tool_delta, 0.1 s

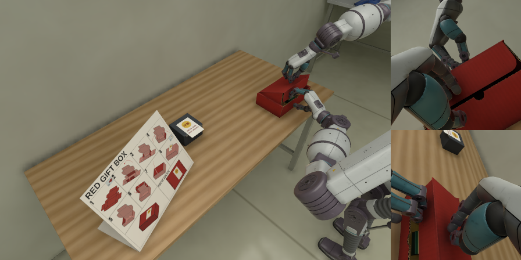R 465 764 1078, -3 99 13, -99 0 -16, 0, tips 20 51 151, 31 66 155, 6 64 154. L 475 831 987, -44 55 71, 29 83 -47, 32, tips 21 -31 153, 30 -85 155, 6 -83 154. Base. Camera 1697, -3 72 69, 100 4 0

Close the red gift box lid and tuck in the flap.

R505497508500500500500t500500500i500499500m500500500 L499505501497500500503t500501500i500500500m500497501 B500500500
